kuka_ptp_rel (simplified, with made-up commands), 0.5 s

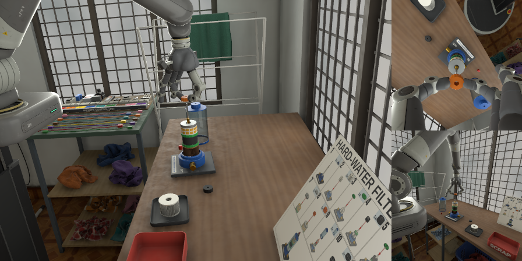R joints 4 35 39 97 -44 67 -122, 572 237 1096, 0 0 -100, -85 53 0, 24, tips 0 -25 157, 30 95 176, 0 22 160, -30 95 177. Torso joints 871. Base. Camera 844 -839 1437, -21 90 -38, 98 19 -8

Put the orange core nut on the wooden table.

PTP_REL {A1 -0.20, A2 0.14, A3 -1.48, A4 -2.09, A5 0.72, A6 1.42, A7 3.48}
GRIP(9.6)
SET_thumb({thumb_x 0.0, thumb_y -3.2, thumb_z 0.8})
SET_index({index_x 0.0, index_y -0.9, index_z -0.1})
SET_middle({middle_x 0.0, middle_y 4.6, middle_z 2.2})
